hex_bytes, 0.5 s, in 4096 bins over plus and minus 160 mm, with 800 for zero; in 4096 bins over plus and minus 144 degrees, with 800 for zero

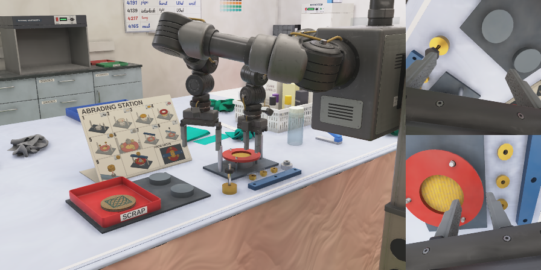R 180 500 1554, 0 100 0, 72 0 -70, 40. L -13 425 1363, 0 100 0, -93 0 37, 110. Base. Camera 596, 0 28 96, 100 2 0

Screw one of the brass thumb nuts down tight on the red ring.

796A007D97FC7FC4F8A27800800800800800800000800800800
